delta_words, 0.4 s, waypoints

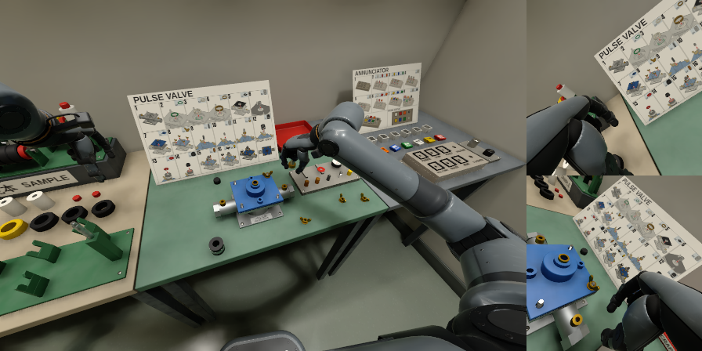R 97 408 448, 0 100 1, -72 0 69, 12, tips 17 27 123, 25 67 125, 6 44 75, -13 40 66. L -389 301 340, 0 100 0, 39 0 -92, 46, tips 17 -4 124, 27 -89 125, 6 -44 75, -13 -40 66. Base. Head -8 45. Camera 536, 0 71 71, 100 0 0

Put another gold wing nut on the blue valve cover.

R right 90 down 30 near 10 ccw 13 close 12t501512497i499487497m500500498r500500499 L left 1 down 1 near 1 tipaway 0 open 1t500500500i500500500m500500500r500500500 B500500500 E495500
